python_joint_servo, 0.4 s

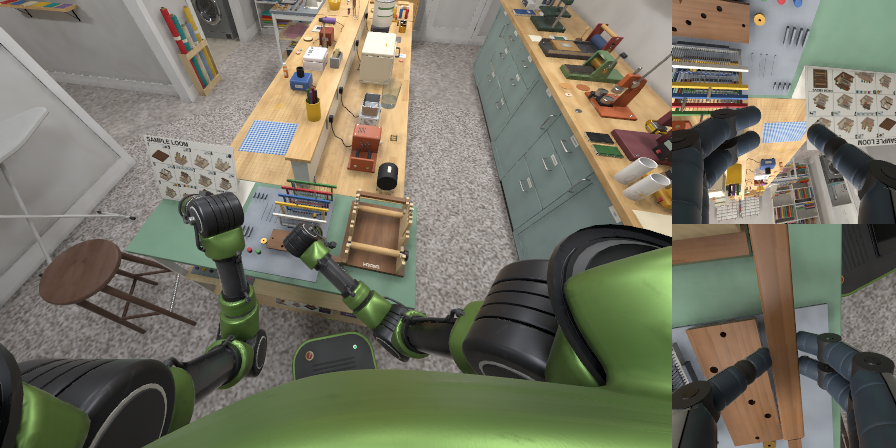R joints -39 5 103 -33 -89 -123, 451 9 122, -5 1 -100, -92 40 5, 15, tips 0 -16 144, 12 16 147, -12 16 147. L joints -10 6 141 -48 -100 -113, 516 246 377, 57 4 -82, 21 96 19, 38, tips 0 28 146, 12 -27 147, -12 -27 147. Torso joints 768. Base. Camera 101 -11 899, 51 -9 -85, -17 -99 0
right.servo_j([-0.683, 0.083, 1.800, -0.574, -1.557, -2.142])
right.gripper.move(0.015)
right.move_thumb(0.000, -0.016, 0.144)
right.move_index(0.012, 0.016, 0.147)
right.move_middle(-0.012, 0.016, 0.147)
left.servo_j([-0.174, 0.102, 2.459, -0.842, -1.741, -1.973])
left.gripper.move(0.038)
left.move_thumb(0.000, 0.028, 0.146)
left.move_index(0.012, -0.027, 0.147)
left.move_middle(-0.012, -0.027, 0.147)
torso.move(0.768)
base.move(0.000, 0.000, 0.000)

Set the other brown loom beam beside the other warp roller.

right.servo_j([-0.400, -0.120, 2.135, -0.467, -1.561, -2.432])
right.gripper.move(0.001)
right.move_thumb(0.000, 0.014, 0.127)
right.move_index(0.012, -0.010, 0.134)
right.move_middle(-0.012, -0.010, 0.134)
left.servo_j([-0.174, 0.102, 2.458, -0.843, -1.741, -1.973])
left.move_index(0.012, -0.027, 0.146)
left.move_middle(-0.012, -0.028, 0.147)
